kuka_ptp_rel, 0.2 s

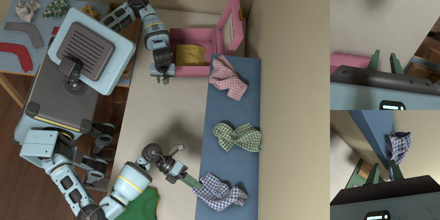R joints 132 51 -93 114 28 -89 -3, 643 -312 1109, 87 -40 -30, 27 -13 95, 33. L joints 134 51 -97 120 99 -89 -18, 440 221 945, 1 1 -100, -100 -8 -1, 31. Torso joints 368. Base. Camera 578 -639 2399, -7 43 -90, 99 13 -1

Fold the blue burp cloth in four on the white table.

R: PTP_REL {A1 0.10, A2 0.13, A3 0.23, A4 1.03, A5 0.17, A6 -0.91, A7 0.21}
R: GRIP(32.3)
